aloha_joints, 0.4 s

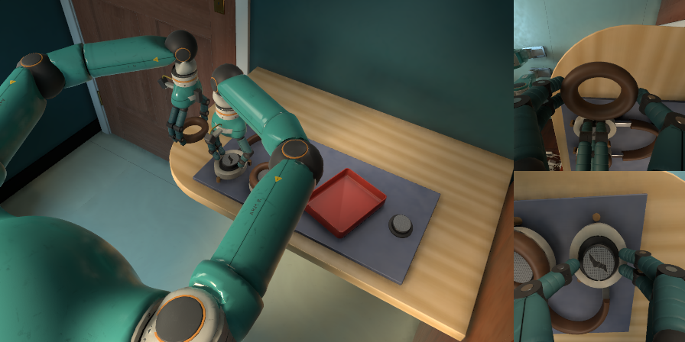R joints 122 32 -82 64 97 -87 -27, 597 5 53, 0 0 -100, 8 100 0, 49, tips 0 -34 145, 12 32 147, -12 33 147. L joints 117 50 -73 74 -85 93 45, 613 127 90, 0 -1 -100, 100 -9 0, 87, tips 0 54 145, 12 -50 147, -12 -50 147. Torso joints 353. Base. Camera -68 -395 816, 62 30 -72, 46 -89 2
[2.041, 0.877, -1.282, 1.293, -1.487, 1.622, 0.780, 0.69, 0.000, 0.054, 0.145, 0.012, -0.050, 0.147, -0.012, -0.050, 0.147, 2.123, 0.556, -1.423, 1.121, 1.695, -1.518, -0.467, 0.39, 0.000, -0.034, 0.145, 0.012, 0.032, 0.147, -0.012, 0.033, 0.147, 0.353, 0.000, 0.000, 0.000]

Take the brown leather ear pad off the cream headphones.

[2.041, 0.876, -1.282, 1.292, -1.487, 1.622, 0.779, 0.57, 0.000, 0.017, 0.141, 0.012, -0.020, 0.144, -0.012, -0.022, 0.144, 2.119, 0.555, -1.425, 1.121, 1.693, -1.515, -0.466, 0.32, 0.000, -0.030, 0.145, 0.012, 0.028, 0.146, -0.012, 0.028, 0.146, 0.352, 0.000, 0.000, 0.000]
